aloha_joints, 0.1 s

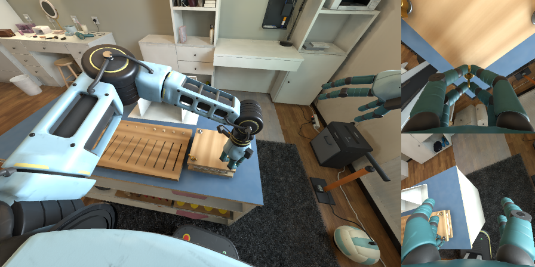R joints 101 68 -76 101 -85 77 -46, 553 -285 1092, 51 27 -81, -7 -93 -35, 112, tips 19 -66 131, 19 66 131, -19 66 131, -19 -66 131. L joints 107 13 -109 102 -76 72 49, 390 -20 885, -1 0 -100, 81 -58 0, 0, tips 18 8 130, 19 -5 130, -19 -5 130, -19 7 130. Torso joints 629. Base. Head 17 50. Camera 127 20 1330, 62 19 -76, 29 -96 0
[1.864, 0.222, -1.900, 1.785, -1.331, 1.256, 0.858, 0.00, 0.018, 0.008, 0.130, 0.019, -0.005, 0.130, -0.019, -0.005, 0.130, -0.019, 0.007, 0.130, 1.757, 1.192, -1.328, 1.764, -1.487, 1.348, -0.800, 1.00, 0.019, -0.066, 0.131, 0.019, 0.066, 0.131, -0.019, 0.066, 0.131, -0.019, -0.066, 0.131, 0.629, 0.000, 0.000, 0.000, 0.295, 0.866]

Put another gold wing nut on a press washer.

[1.844, 0.220, -1.889, 1.790, -1.350, 1.267, 0.655, 0.00, 0.018, -0.017, 0.115, 0.020, 0.029, 0.104, -0.018, 0.030, 0.103, -0.018, -0.029, 0.101, 1.757, 1.190, -1.328, 1.762, -1.487, 1.349, -0.800, 1.00, 0.019, -0.065, 0.131, 0.019, 0.066, 0.131, -0.019, 0.065, 0.131, -0.019, -0.065, 0.131, 0.628, 0.000, 0.000, 0.000, 0.295, 0.866]
